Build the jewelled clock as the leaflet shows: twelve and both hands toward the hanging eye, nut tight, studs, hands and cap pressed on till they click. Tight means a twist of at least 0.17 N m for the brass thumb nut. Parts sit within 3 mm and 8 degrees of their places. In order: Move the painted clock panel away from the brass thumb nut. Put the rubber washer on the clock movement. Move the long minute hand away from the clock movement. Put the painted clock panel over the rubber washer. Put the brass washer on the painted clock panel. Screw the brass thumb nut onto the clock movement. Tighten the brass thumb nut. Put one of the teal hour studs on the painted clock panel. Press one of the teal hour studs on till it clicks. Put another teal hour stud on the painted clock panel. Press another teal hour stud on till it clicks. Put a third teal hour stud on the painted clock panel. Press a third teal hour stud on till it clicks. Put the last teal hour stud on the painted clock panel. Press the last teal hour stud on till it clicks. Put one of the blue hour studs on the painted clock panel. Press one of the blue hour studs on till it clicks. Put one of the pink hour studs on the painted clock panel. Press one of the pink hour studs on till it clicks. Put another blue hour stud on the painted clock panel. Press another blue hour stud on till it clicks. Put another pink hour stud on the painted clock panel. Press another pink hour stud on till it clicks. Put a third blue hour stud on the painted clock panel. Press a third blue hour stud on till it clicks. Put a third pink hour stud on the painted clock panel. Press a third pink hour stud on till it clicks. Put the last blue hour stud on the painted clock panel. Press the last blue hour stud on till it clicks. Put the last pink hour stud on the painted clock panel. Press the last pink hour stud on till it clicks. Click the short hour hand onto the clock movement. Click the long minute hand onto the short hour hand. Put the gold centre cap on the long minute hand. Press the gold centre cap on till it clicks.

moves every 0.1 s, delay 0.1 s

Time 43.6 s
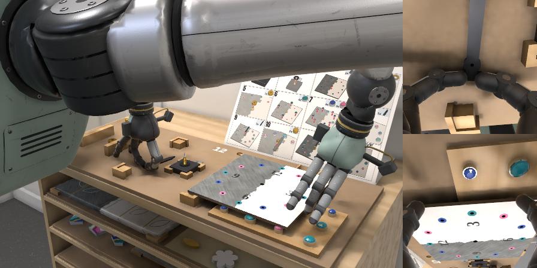C521 R557602425479597515440499420105t500437645i523601631m500560646r477602630e559509345 L462613482500600501567500426007t500514629i523399631m500490631r477398629e404506507

Li500502502r500503503
L498497500t500497499i500503503m500505498r500504504
L498492499i500503503m500504499r500506505
L498485499i500503503r500506505
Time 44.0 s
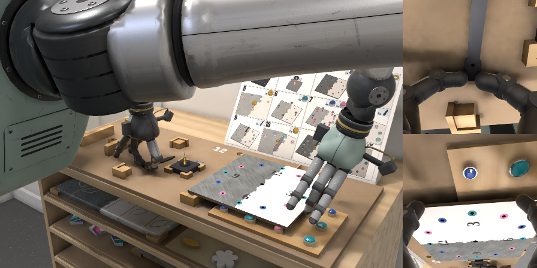C521 R557602426479597515440499420105t500437645i523601631m500560646r477602630e559509345 L462612482500600501567501426006t500514629i523402633m500490630r477402633e403505507

L498478500500499500500t500496498i500503502m500506497r500506505
L494475500500493500500t500495498i500503502m500507497r500507505
L489476499500485500500i500504503m500508496r500504503e487486501
L486485500499476500500t500494497i500507504m500509495e486493502
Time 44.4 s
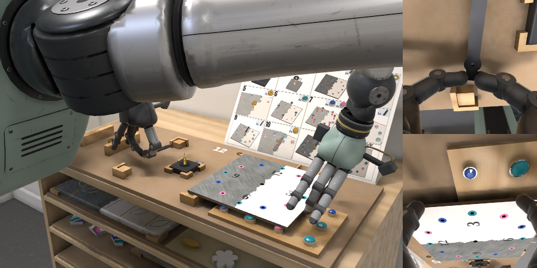C521 R557602425479597515440499420105t500437645i523601631m500560646r477602630e559509345 L460603481500600501575500434006t500514629i523406636m500490631r477409638e399500507

L485493500499468500500t500493496i500507504m500510494r500503502e485499504
L482498499500464500500i500507504
L481499500500463500500i500507504r500504502
L481500500500464500500i500507504r500503502
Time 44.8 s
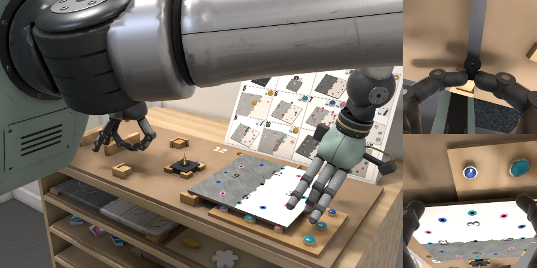C521 R557602426479597515440499420105t500437645i523601631m500560646r477602630e559508345 L453601481500600500598500480006t500514629i523415641m500490630r477412640e392501509

L481500501500464501500i500507503r500504502e487499502
L480500501500463501500i500505502r500504502e487490500
L481499502500463500500e484495501
L483501501500464500500r500503502e484504503
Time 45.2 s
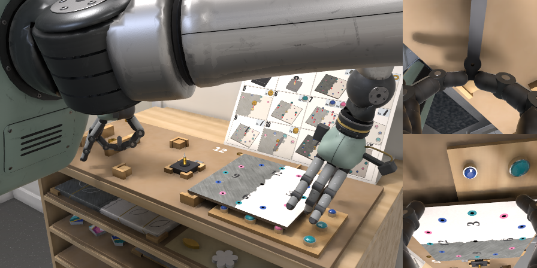C521 R557602425479597515440499420105t500437645i523601631m500560646r477602630e559508345 L445601482500600501594500535006t500514629i523421644m500490630r477417643e385499510

L485504501500467500500r500504502e487508503
L490513501500480500500e493509503
L494520501r500501500
L497514500r500501500
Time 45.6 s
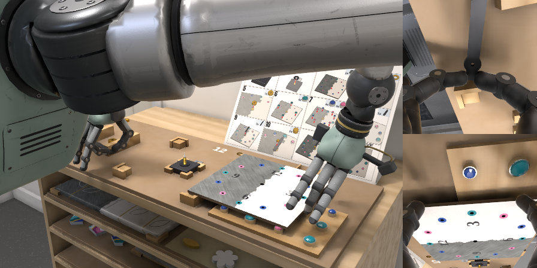C521 R557602425479597515440499420105t500437645i523601631m500560646r477602630e559509345 L440606482500600500578500563006t500514629i523422644m500490630r477420645e382503511

hold
L498500499r500502501
hold
L499500500499500500500
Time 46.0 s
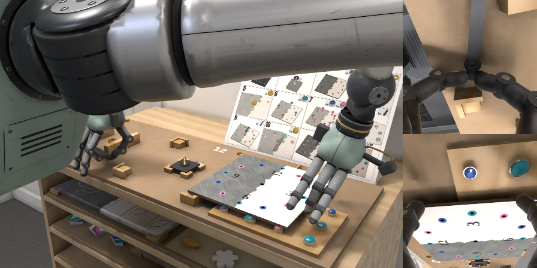C521 R557602425479597515440499420105t500437645i523601631m500560646r477602630e559509345 L440608482500600501578500562006t500514629i523422644m500490630r477422645e382504511

L500504500497499503500
L500508499494499507500
L500510499493500508500
L500509499494500507500
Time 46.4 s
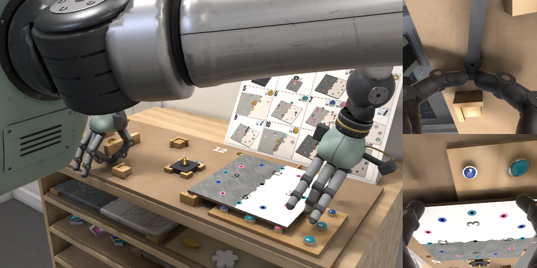C521 R557602426479597515440499420105t500437645i523601631m500560646r477602630e559509345 L440611482492599493577511563006t500514629i523422644m500490630r477422645e386506511

L499507499497500504500
L499505499
L499502499500500500500
L499501500
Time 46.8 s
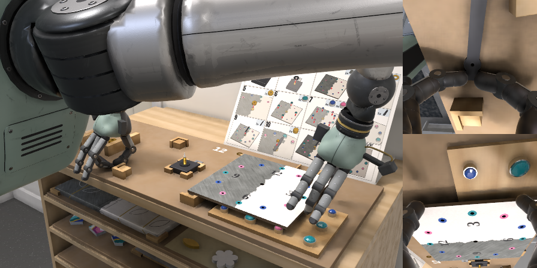C521 R557602425479597515440499420105t500437645i523601631m500560646r477602630e559509345 L440613482488599490577516562006t500514629i523422644m500490631r477422645e389508511

hold
hold
Lt500495498m500509496
Lt500498499m500503498
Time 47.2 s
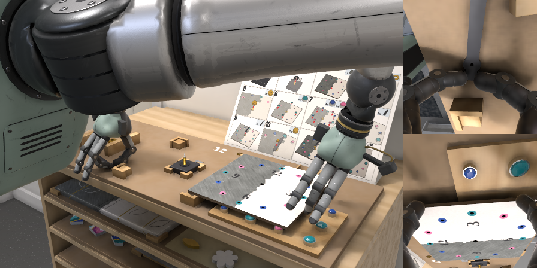C521 R557602425479597515440499420105t500437645i523601631m500560646r477602630e559509345 L440613482488599490577516562006t500513628i523422644m500490631r477422645e389508511

Lt500501500m500500499
Lm500499500
Lt500502500m500499500
L498498500m500498500
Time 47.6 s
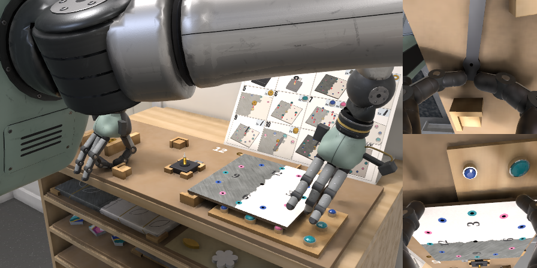C521 R557602425479597515440499420105t500437645i523601631m500560646r477602630e559509345 L440613482488599490577516562007t500514628i523422644m500489631r477422645e389508511

L498488500t500505501m500496500
L500478499t500508501i500492496m500493500r500492496
L507474497500499499500t500510501i500487493m500490500r500486492
L514476495499498498500t500511502i500486492m500489500r500482488
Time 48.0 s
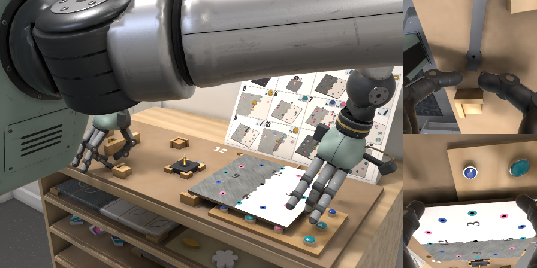C521 R557602426479597515440499420105t500437645i523601631m500560646r477602630e559509345 L442606481489599490576515563020t500520629i523415641m500482631r477416642e387504510

L521485494499497497500t500512502i500487492m500488500r500487491
L527494493499496496500t500512502i500490493m500488501r500490493
L529499492499496496500t500512506i500492493m500488505r500494496e519500497
L530499492499496496500t500512511m500489510r500495496
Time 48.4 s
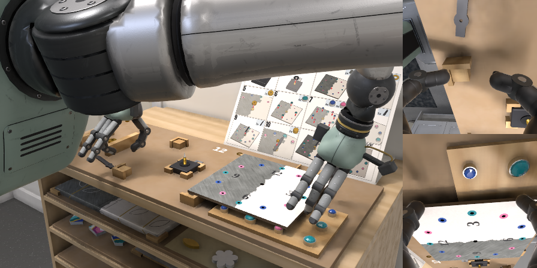C521 R557602425479597515440499420105t500437645i523601631m500560646r477602630e559509345 L452602479494599488574512566044t500532631i523402633m500470632r477401632e391503510

L528499492499496496500t500511513i500496497m500490513
L528499491499496495500t500511509m500489510
L528499492499496495500t500511505m500490506r500498498
L529499492499496495500t500511502m500490502
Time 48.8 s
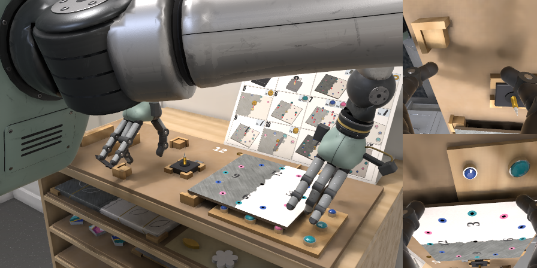C521 R557602425479597515440499420105t500437645i523601631m500560646r477602630e559509345 L467602475501599487570509571078t500548645i523397629m500453646r477399631e401504508

L529499492499496495500t500511500m500490500
L529499492499496495500t500512500m500489500r500497497
L528499492499496496500t500507499
L529499492499496496500
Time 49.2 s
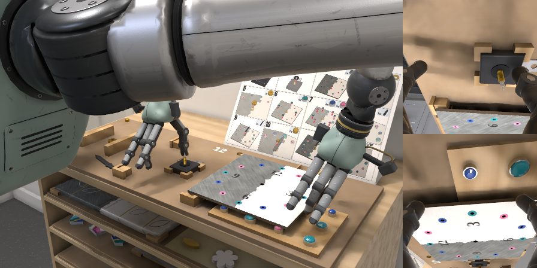C521 R557602425479597515440499420105t500437645i523601631m500560646r477602630e559508345 L480602472508599486566505575103t500561645i523397629m500441647r477399631e409506506

L528499492499496495500e517503493
L527499492499496495500
L528499492499496495500
L528499492499496495500t500501500
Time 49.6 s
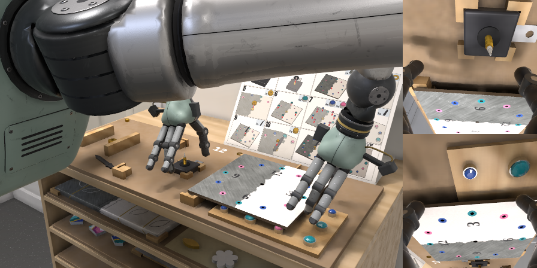C521 R557602425479597515440499420105t500437645i523601631m500560646r477602630e559509345 L494602469516598485561502579105t500562645i523397629m500439647r477399631e416508503

L525499493499497496500
L521499494500497497500
L511499496500498498500
hold
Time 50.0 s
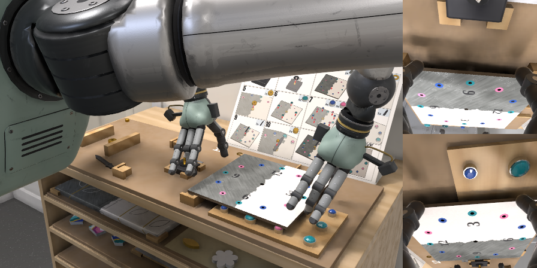C521 R557602425479597515440499420105t500437645i523601631m500560646r477602630e559509345 L503601467520597485558501581106t500563645i523397629m500439647r477399631e421510500

L498499500500500499500
hold
hold
hold
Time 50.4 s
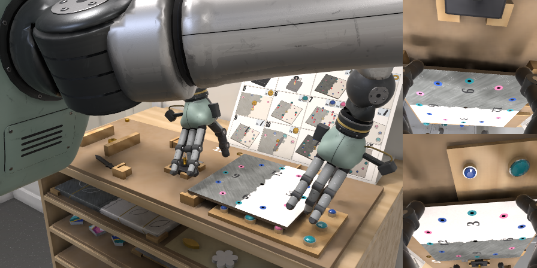C521 R557602426479597515440499420105t500437645i523601631m500560646r477602630e559509345 L503601467521597485558500581106t500563645i523397629m500439647r477399631e421510500

R498507500 L502506498
R496513500501500500500 L504512498501501500500
R497514500 L502513498
R498510500 L500509499
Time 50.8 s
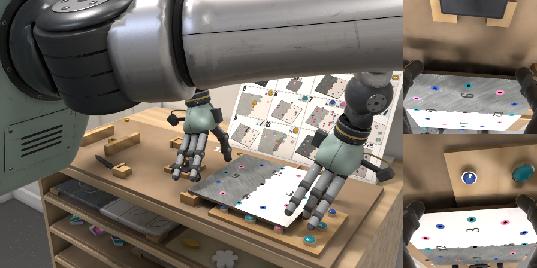C521 R557607426479596516440500420105t500437645i523601631m500560646r477602630e559510345 L504606466520597485559500581106t500563645i523397629m500439647r477399631e423512499

R497505501 L500505499
R496501502 L501502498
R495501502m500500501 L502500497
R495501503 L502500497
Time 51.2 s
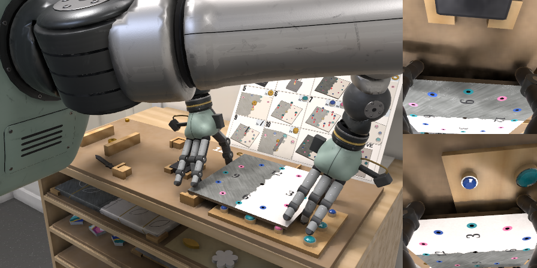C521 R556608426478596515440499420107t500437645i523601631m500562646r477602630e559511346 L505607465521597486559500581106t500563645i523397629m500439647r477399631e425513499

R494501503 L502499497
R494500503 L502498497
R495498502m500498501 L502497498
R495496502 L502494498
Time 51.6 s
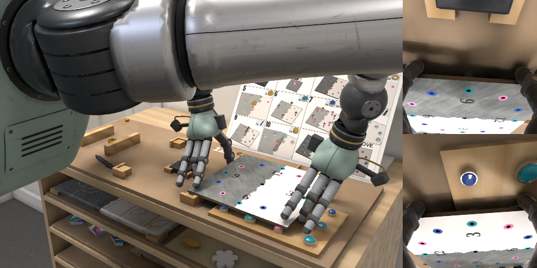C521 R555608427479597515440499420107t500437645i523601631m500562646r477602630e559511347 L506607465520597486558500581106t500563645i523397629m500439647r477399631e425514498

R495493502m500498501 L501491497
R496489502 L501489497
R496485502e499492502 L501485497
R496482502m500498500 L501481497t500500501
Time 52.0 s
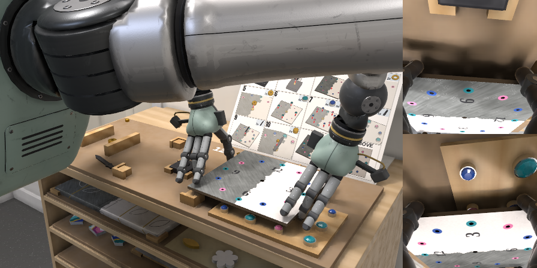C521 R555605427479597515440499420107t500437645i523601631m500561647r477602630e559509346 L506604465520597486558499581106t500563645i523397629m500439647r477399631e425511498

R496480503t500501501 L501480497
R496482502 L501482497t500499501m500499500
R496488502 L502488497
Lt500499500
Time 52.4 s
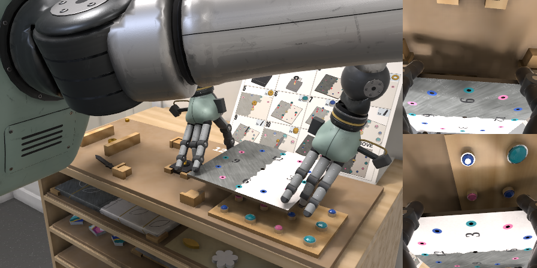C521 R555599427479597515440500420107t500437645i523601631m500561647r477602630e559507345 L506597465520597486558499581106t500563645i523397629m500439647r477399631e424508498

hold
Rt500502500
L501498497
R493497504 L498498499
R490497507 L495498501
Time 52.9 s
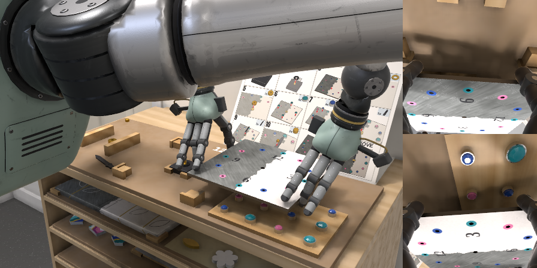C521 R555599427479597515440499420106t500437645i523601631m500561647r477602630e559507345 L505597466520597486558499581106t500562645i523397629m500439647r477399631e423508499

R487497510 L492498504m500500499e494495503
R484497512 L489498506e491496505
R480498514 L485497509
R476498516 L481498511
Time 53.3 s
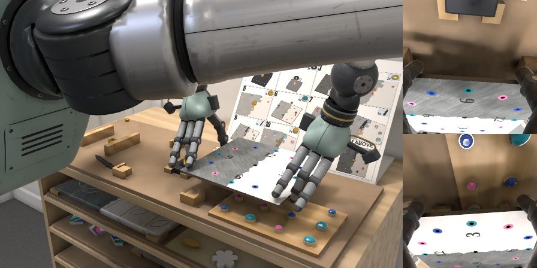C521 R549598431479597515440500420106t500437645i523601631m500561647r477602630e559506348 L500597469520597486558499581106t500563645i523397629m500439646r477399631e418507502

R473498519 L478499514m500499500
R470497521 L475499516
R468498522 L473499518t500499499
R468498523 L473498518
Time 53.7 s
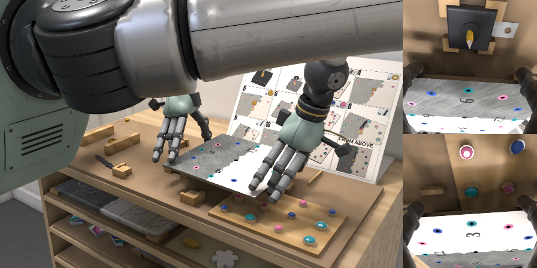C521 R540598438479597515440500420106t500437645i523601631m500561647r477602630e559506354 L491597476521597486558499581106t500563645i523397629m500439646r477399631e410507505

R468497523e498496528 L473498518500500500500
R467497523e497494529 L472498518m500500501
R467498523t500501499 L472499519
R467498523 L473498519t500500501
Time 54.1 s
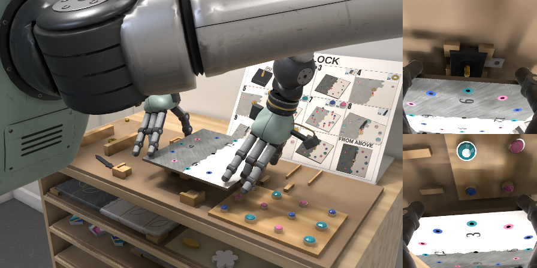C521 R526598448479597515440500420106t500437645i523601631m500561647r477602630e558504368 L476597486520597486558499582106t500562644i523397629m500438647r477399631e393507510

R469498522 L475498517e475497503
R472498520t500501500 L477498515t500501501
R475498517 L481499513
R479498514t500501501 L484499510
